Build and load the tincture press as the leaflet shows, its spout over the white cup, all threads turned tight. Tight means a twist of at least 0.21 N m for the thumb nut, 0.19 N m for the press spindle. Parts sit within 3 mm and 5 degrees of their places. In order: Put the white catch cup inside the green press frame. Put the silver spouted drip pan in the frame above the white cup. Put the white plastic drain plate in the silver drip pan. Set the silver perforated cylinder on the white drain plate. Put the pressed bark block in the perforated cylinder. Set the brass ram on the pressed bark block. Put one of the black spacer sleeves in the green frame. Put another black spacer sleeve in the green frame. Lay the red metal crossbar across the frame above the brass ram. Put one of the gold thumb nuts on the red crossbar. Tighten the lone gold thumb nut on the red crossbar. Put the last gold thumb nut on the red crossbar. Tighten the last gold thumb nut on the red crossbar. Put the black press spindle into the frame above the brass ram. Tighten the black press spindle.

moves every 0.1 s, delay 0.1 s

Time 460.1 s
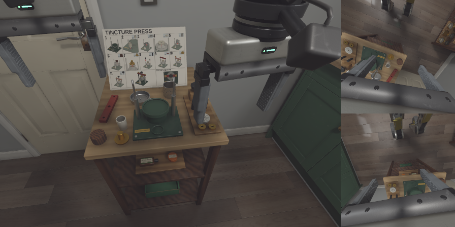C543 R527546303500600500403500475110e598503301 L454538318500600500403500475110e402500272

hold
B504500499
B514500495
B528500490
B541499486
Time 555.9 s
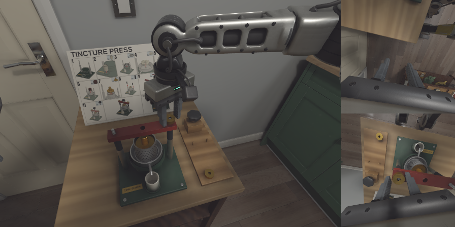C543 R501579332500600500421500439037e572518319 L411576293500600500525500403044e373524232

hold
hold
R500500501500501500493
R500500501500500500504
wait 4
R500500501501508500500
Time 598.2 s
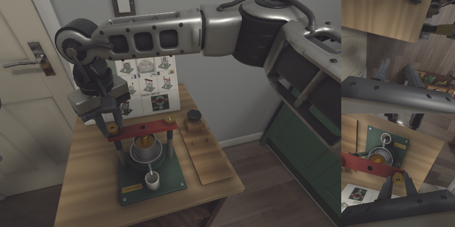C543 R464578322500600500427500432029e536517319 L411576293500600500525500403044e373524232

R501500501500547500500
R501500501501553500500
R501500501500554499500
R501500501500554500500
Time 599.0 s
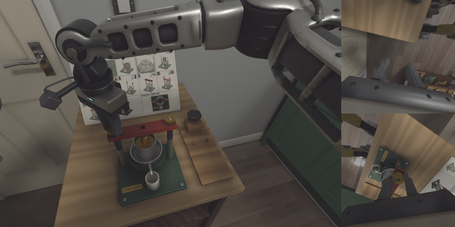C543 R464578322500600500424500564029e536514318 L411576293500600500525500403044e373524232

R501500500500555500500
R501500500500555499500
R501500500500554499500
R501500500500554499500
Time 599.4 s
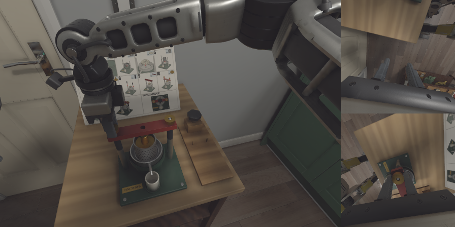C543 R464578322500600500495500600029e535510317 L411576293500600500525500403044e373524232

R501500500500554499500
R501500500500555500500
R501500500500555500500
R501500500500554499500
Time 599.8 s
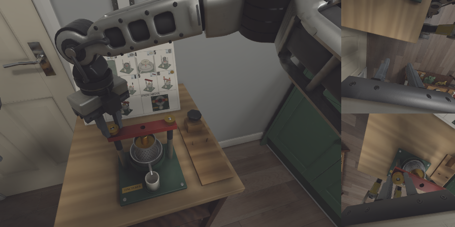C543 R464578322499600500569501572029e535506316 L411576293500600500525500403044e373524232

R501500500500554499500e495488494
R501500500500554499500
R501500500500554499500
R501500500500554499500
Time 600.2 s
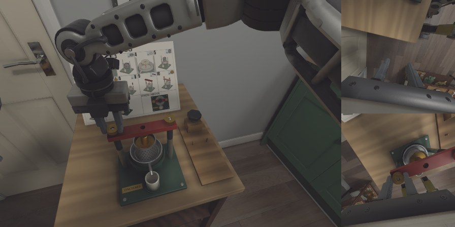C543 R464578322500600500600500499029e533502314 L411576293500600500525500403044e373524232

R501500500500554499500
R501500500500554500500
R501500500500552500500
R501500500500543499500
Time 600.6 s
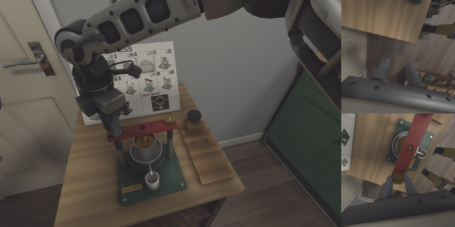C543 R464578322499600500568501427029e531497311 L411576293500600500525500403044e373524232

R501500500500531499510
R501500500500517500508
R500500500500504500500
R500500500500493500500
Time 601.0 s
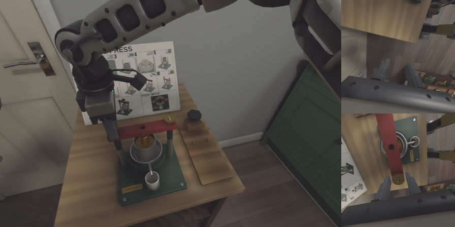C543 R465578322500600500526500404038e530494309 L411576293500600500525500403044e373524232

R499500500500482500500
R500500500500467500500
R500500500500453500500e504508506
R500500500500447500500
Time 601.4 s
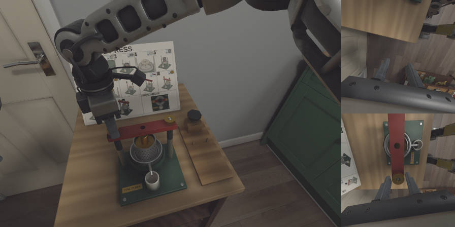C543 R465578323500600500551500414037e531496310 L411576293500600500525500403044e373524232

R500500500500446500500
R500500500500446500500
R500500500500446500500
R500500500500446500500
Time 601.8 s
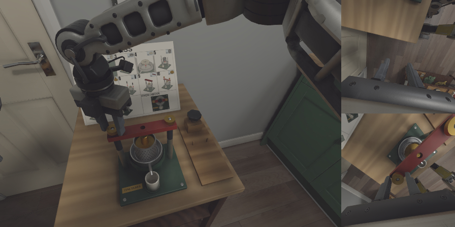C543 R465578323500600500597500478037e533501313 L411576293500600500525500403044e373524232

R500500500500446500500
R500500500500446500500
R499500500500446500500
R499500500500446500500e501506502
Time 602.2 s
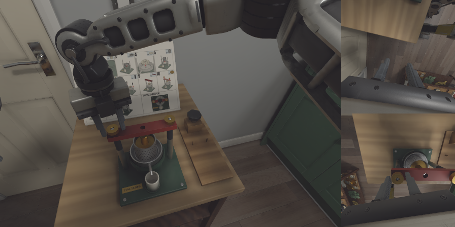C543 R465578322500600500583500556037e534506315 L411576293500600500525500403044e373524232

R500500500500446500500
R500500500500446500500
R500501500500446500500
R500500500500446500500
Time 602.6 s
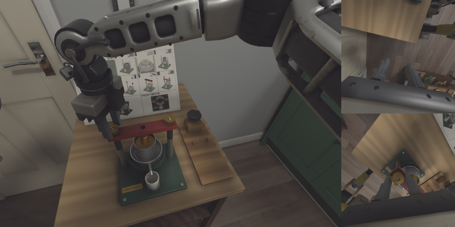C543 R464578322500600500516500599037e535509317 L411576293500600500525500403044e373524232

R500500500500446500500
R500500500500446500500
R500500500500446500500
R500500500500446500500e501503501
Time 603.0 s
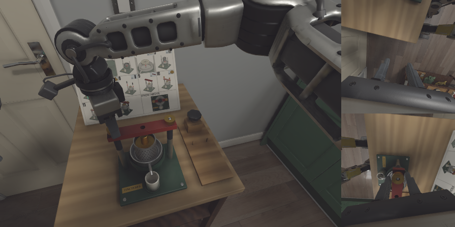C543 R464578322500600500440500580037e536513318 L411576293500600500525500403044e373524232

R500500500500446500500
R500500500500446500500
R500501500500446500500
R500500500500446500500
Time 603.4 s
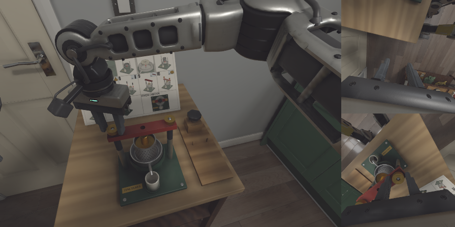C543 R464578323500600500401500511037e536515318 L411576293500600500525500403044e373524232

R500500500500448500500
R500500500500457500500
R500500500500469499500
R500500500500483499500
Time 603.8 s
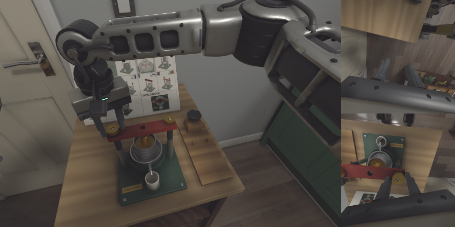C543 R464578323499600500420500440037e537518319 L411576293500600500525500403044e373524232

hold
hold
R500500500500501500487
hold
